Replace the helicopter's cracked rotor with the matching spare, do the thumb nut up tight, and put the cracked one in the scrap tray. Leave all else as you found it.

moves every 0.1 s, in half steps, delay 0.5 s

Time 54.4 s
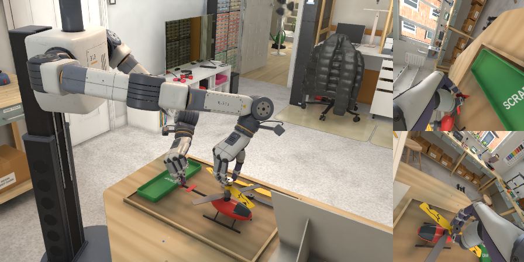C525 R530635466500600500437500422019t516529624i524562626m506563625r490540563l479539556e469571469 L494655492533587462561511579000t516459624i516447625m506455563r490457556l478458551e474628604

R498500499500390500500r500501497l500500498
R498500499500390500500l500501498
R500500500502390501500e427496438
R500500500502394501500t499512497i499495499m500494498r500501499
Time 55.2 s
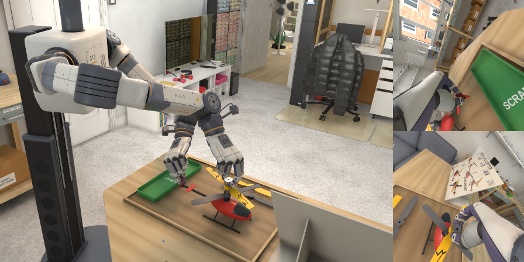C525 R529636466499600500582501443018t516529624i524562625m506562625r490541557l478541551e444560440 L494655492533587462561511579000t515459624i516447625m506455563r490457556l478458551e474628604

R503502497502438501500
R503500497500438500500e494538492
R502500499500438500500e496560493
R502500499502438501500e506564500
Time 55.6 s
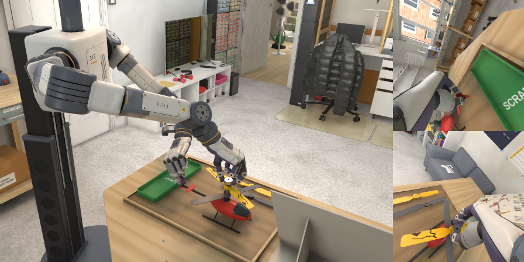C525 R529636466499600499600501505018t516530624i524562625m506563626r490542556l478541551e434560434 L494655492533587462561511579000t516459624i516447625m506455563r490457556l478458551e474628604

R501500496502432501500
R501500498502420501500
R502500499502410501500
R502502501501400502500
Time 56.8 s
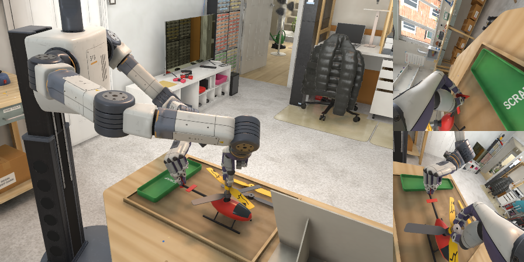C525 R529635466501600500482500598018t516529624i524562626m506563626r490543556l478542551e459579454 L494655492533586462560511579000t515459624i516447626m506455563r490457556l478458551e474628604

R501486502
R499484502t499509497i499497498
R499484502t500507498i500498499m500494498
R498488499
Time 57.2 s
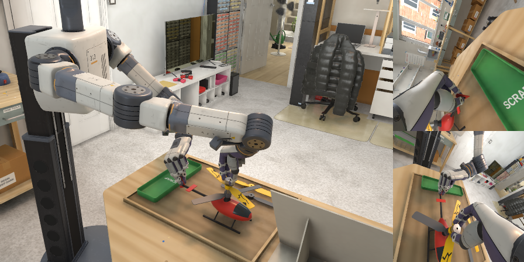C525 R529635466501600500467500594018t515530624i524562625m506563626r490543556l478542551e463579461 L494655492533587462561511579000t515459624i516447625m506455563r490457556l478458551e474628604

R500492500
R500496500
hold
hold
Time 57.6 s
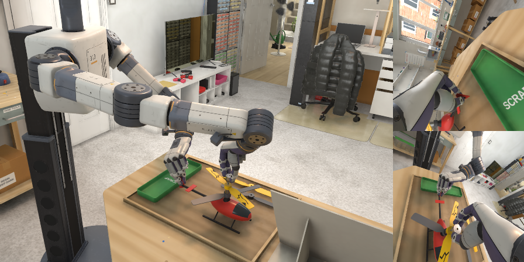C525 R529631466500600500467500594018t514529624i524561625m506563626r490543556l478542551e463577460 L494655492533587462561511579000t515459624i516447625m506455563r490457556l478458551e474628604

hold
hold
hold
hold
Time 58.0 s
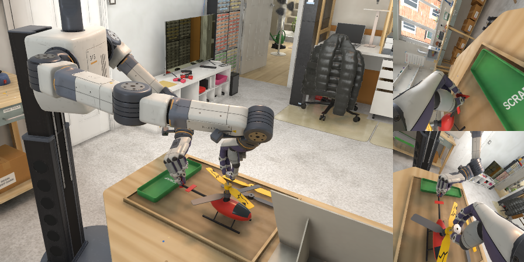C525 R529630466500600500467500594018t514529624i524562625m507563626r490543556l478542551e464577460 L494655492533587462561511579000t516459624i516447625m506455563r490457556l478458551e474628604

hold
R498500501t502508498
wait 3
R489494501500504500500 Lt501494498i501508497
R474490504500508500500 Lt500499500i500501500
R453504506500514500500 Lt500502500i500498500
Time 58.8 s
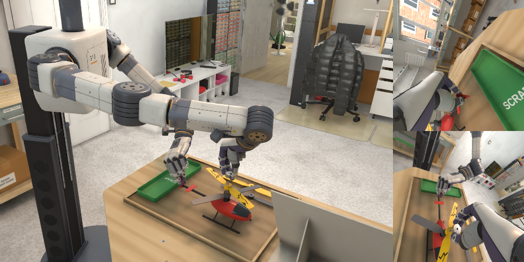C525 R529630466500600500467500594018t516529624i524562625m507563626r490543556l478542551e463577460 L494655492533587462561511579000t516459624i516447625m506455563r490457556l478458551e474628604

R435526510500520500500e419506413 L498496499t500504500i500496500
R425546511502522501500e408512418 L495486505t500509499i499491499m500500502r500501502l500501501
R420556512502524499500t500510498i499497499m499493497e407518428 L490472514t500516499i499485499m500502504l500502504
R420564514502526501500t500511497i499496499e408520441 L491460527500496500500t500512500i499488500m500501507r500502506l501503504
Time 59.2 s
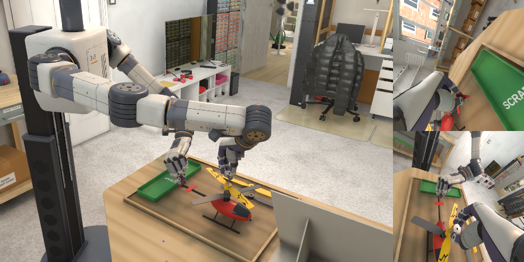C525 R526629467500600499471501596018t516529624i524562625m507563626r490543556l478542551e459576454 L494655492533587462561511579000t515460625i516446626m506455563r490457556l478458551e474628604

R422566515502528501500t500512497e415520453 L496454540499492502500i499493500m500500505r500501504l501501505
R426570514500526500500m500493497e423514461 L509454562499486504500t500501500m500500503
R433568511500524500500 L520456580499482504500m500500502r500500502l500500503
R442564510502522501500t499509497m500494497 L530458591498478506500m500500502r500500502
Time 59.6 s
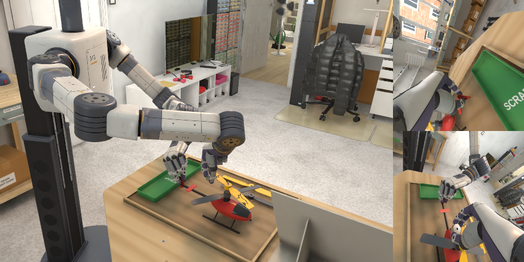C525 R511638469500600499485501599018t516529624i524562625m506563626r490543556l478542551e440579437 L493652493533587462561511579006t515468624i516438625m507456565r490458558l478459552e475628606

R452558508502518501500t499508498i499497499 L533458595498478506500m500500502r500500502l500500502
R470550505500512500500t499507498 L533462594500478506500m500500502r500500502
R485544502500508500500i499498499m500495498 L535462596500478506500m500500502r500500502l501500501
R496532501 L535466594498478506500m500500502
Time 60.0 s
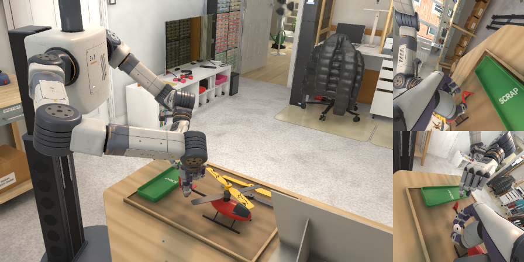C525 R494655472499600499507501600018t516530624i524562625m506563626r490543556l478542551e423582428 L496641508535587465551513585016t515475624i515431625m507457570r490459562l478461557e477628617

R500520500 L535468594498478506500r500500501
R500510500 L537468596500478506500
L537468595500478506500
L533472587499480504500
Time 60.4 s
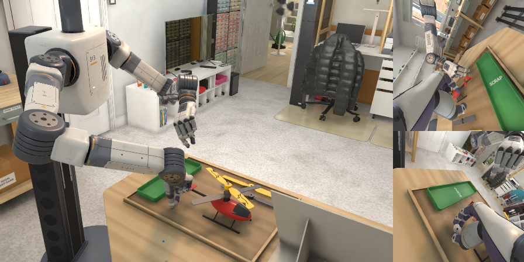C525 R488665473499600500516500599018t515529624i523562625m506563625r490543556l478542551e417586426 L503632530537588471535516592016t515475624i515431625m507457573r490459565l479461559e476625634

L529478578499482504500
L526486565501484504500
L522494551501488502500
L516500535499492502500
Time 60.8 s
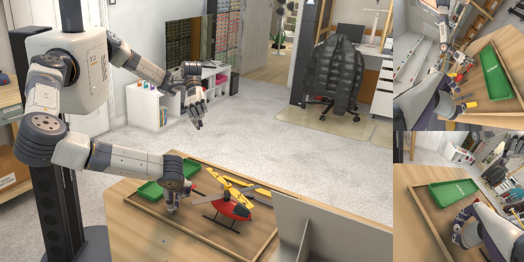C525 R488667473500600500516500599018t515529624i523562625m506563625r490543556l478542551e417587427 L511625550537590476518518597016t515475624i515431625m507457573r490459565l479461559e473621651

L509504521499494502500
L506504510
L501502502
hold
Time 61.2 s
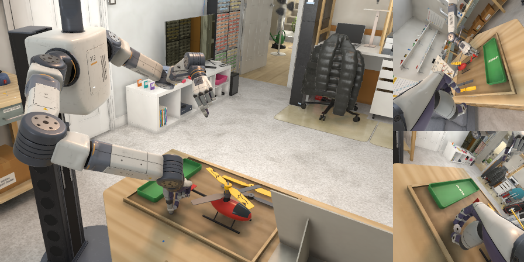C525 R488667473500600500516500599018t515529624i523562625m506563625r490543556l478542551e417587427 L516623564538590480507519598016t515475624i515431625m507457573r490459565l479461559e469618661

hold
Rt500504499i500499500m500497499
R500500500500498500500t500501500i500499500m500499500
R500500500500496500500t500498500i500502500m500502500
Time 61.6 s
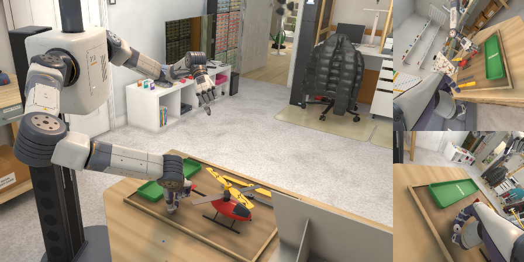C525 R488667473499600500516500599018t515529624i523562625m506563625r490543556l478542551e417587427 L517623566537591481505519598016t515475624i515431625m507457573r490459565l479461559e468618663

Rt500496500i500504500m500504500
Rt500492500i500509500m500510500r500499502l500499501
Ri500508500r500497503l500500503
Rt500497500m500505500r500498506l500499503
Rr500499504l501498506
R500496500r500500503
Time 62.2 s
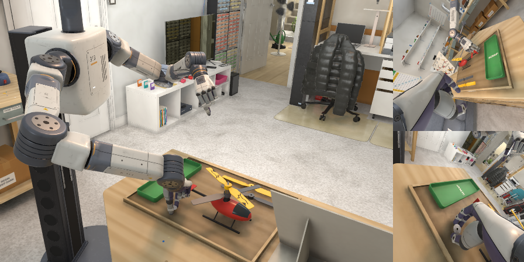C525 R488667473499600500514500599023t515527624i523564625m506565625r490543556l478542551e417587427 L517623566537591481505519598016t515475624i515431625m507457573r490459565l479461559e468618663

R500484500499500498500r500500502l500500503
R500468500497502497500r500500502l500500502
R504458501488510491500r500500502
R508454502477518484500r500500502
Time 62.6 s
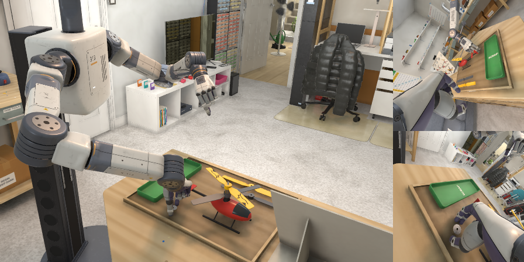C525 R488667473499600500514500599036t515521624i523571625m506573626r490540560l478541554e417587427 L517623566537591481505519598016t515475624i515431625m507457573r490459565l479461559e468618663

R516450502473526476500r500500502e470462488
R525446500474530473500r500500502l501500501
R535444499477532469500
R547446496481534468500
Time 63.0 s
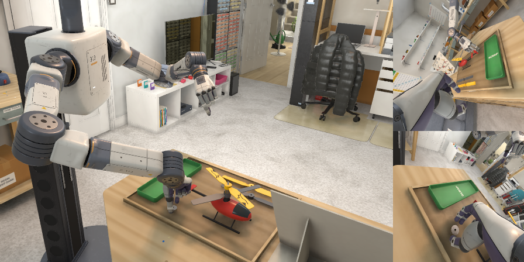C525 R489661473503600496517504598036t515521624i523571625m506572626r490540564l478540559e415584425 L517623566537591481505519598016t515475624i515431625m507457573r490459565l479461559e468618663

R562442491493538473500
R573438488504542478500
R580440486514544487500
R580448486519542497500
